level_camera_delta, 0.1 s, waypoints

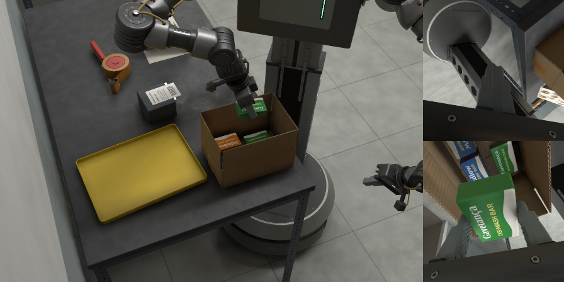R 100 1136 1089, 32 94 11, -20 -5 98, 56. L 470 1315 926, -54 72 43, -75 -65 15, 0. Base. Camera 1397, -1 77 64, 100 2 0

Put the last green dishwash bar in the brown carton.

R529605538503485497492 L501499500 B501500500
